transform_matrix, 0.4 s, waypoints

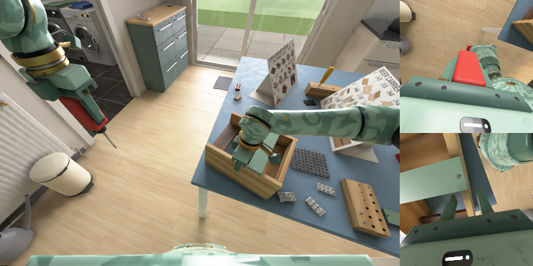R 397 -149 143, 0 -1 -100, -82 57 0, 45. L 401 273 377, 1 -2 -100, -26 -96 2, 42. Base. Head 0 50. Camera 129 0 632, 64 0 -77, 0 -100 0
right matrix: -0.574 -0.819 -0.002 0.397 -0.819 0.574 -0.008 -0.149 0.007 -0.003 -1.000 0.143; gripper: 0.045
left matrix: 0.964 -0.265 0.009 0.401 -0.265 -0.964 -0.019 0.273 0.014 0.016 -1.000 0.377; gripper: 0.042
base: 0.000 0.000 0.000
head: -0.001 0.874

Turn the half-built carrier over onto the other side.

right matrix: -0.573 -0.819 0.000 0.396 -0.819 0.573 -0.006 -0.148 0.005 -0.004 -1.000 0.100
left matrix: 0.964 -0.265 0.009 0.401 -0.265 -0.964 -0.019 0.273 0.014 0.016 -1.000 0.378; gripper: 0.032
